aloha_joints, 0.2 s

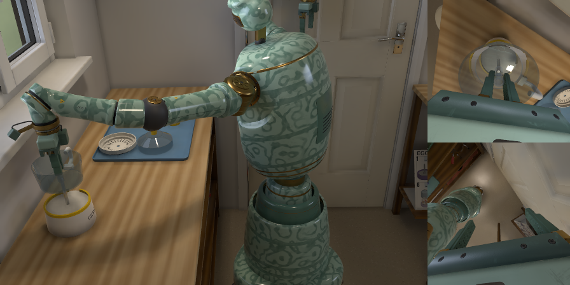R joints 133 17 48 121 6 124 -16, 114 -502 1104, 0 0 -100, 0 -100 0, 110. L joints 129 73 -101 44 135 -133 58, 445 694 995, -1 -1 -100, 63 -78 0, 19. Torso joints 209. Base. Camera -457 1405 1651, 43 -76 -49, -88 -47 -5
[2.260, 1.268, -1.759, 0.768, 2.352, -2.325, 1.013, 0.17, 2.326, 0.302, 0.835, 2.119, 0.103, 2.162, -0.281, 1.00, 0.209, 0.000, 0.000, 0.000]

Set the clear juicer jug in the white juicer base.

[2.197, 1.307, -1.752, 0.826, 2.319, -2.231, 0.978, 0.14, 2.326, 0.302, 0.835, 2.119, 0.103, 2.162, -0.281, 1.00, 0.209, 0.000, 0.000, 0.000]
